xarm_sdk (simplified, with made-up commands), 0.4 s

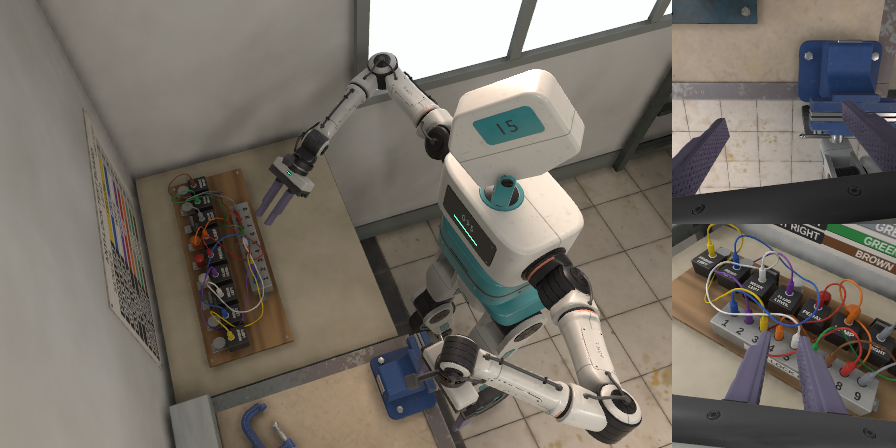R 536 -389 160, 76 20 -62, 26 -97 0, 30. L 399 300 281, 0 0 -100, 0 -100 0, 128. Base. Camera 742 540 1576, -22 -48 -85, -89 45 -2
right.set_servo_cartesian([536.3, -388.8, 160.1, 179.9, -51.5, 15.2])
right.set_gripper_position(201)
left.set_servo_cartesian([399.3, 300.0, 280.7, 180.0, 0.0, 0.0])
left.set_gripper_position(850)
base.move(0.0, 0.0, 0.0)

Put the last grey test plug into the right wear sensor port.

finish()
